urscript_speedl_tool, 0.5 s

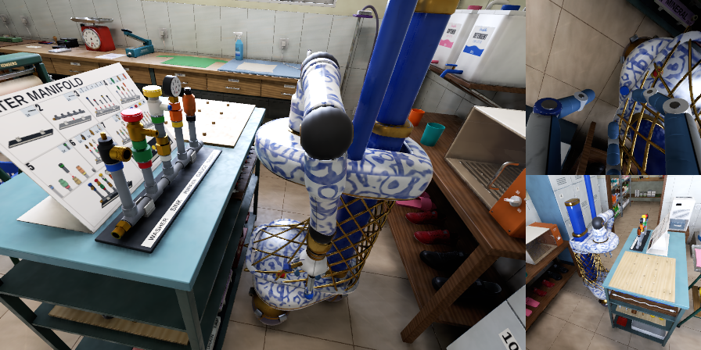R 196 750 458, 0 100 1, 17 -1 99, 61, tips 0 -39 146, 34 19 146, -33 19 146. Base. Camera 1235, 3 58 82, 100 -6 0

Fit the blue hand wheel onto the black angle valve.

speedl(in_tool([-0.048, 0.060, 0.089, 0.00, 0.00, 0.00]), a=5)
rq_move(145)
set_thumb([0.000, 0.000, 0.000])
set_index([0.000, 0.000, 0.000])
set_middle([0.000, 0.000, 0.000])
set_base([0.000, 0.000, 0.000])
